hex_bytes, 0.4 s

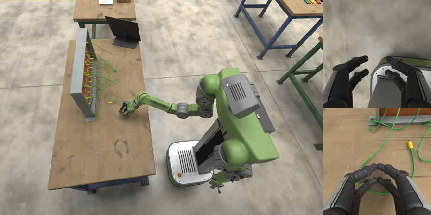R -209 1247 648, -66 74 -11, -16 0 99, 0, tips 18 -6 146, 18 6 146, -18 6 146, -18 -7 146. L 641 1699 167, 29 95 -8, -95 28 -14, 40, tips 18 28 147, 18 -28 147, -18 -28 147, -18 28 147. Base. Camera 2112, 7 87 49, 100 -8 0

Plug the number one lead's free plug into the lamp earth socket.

7FF7D67C37F980A7FAFFF80087E7C680074D79680075279F8008A97A18107F381B7F47F4802AE18008008008008008008008008008008008004CCB03800
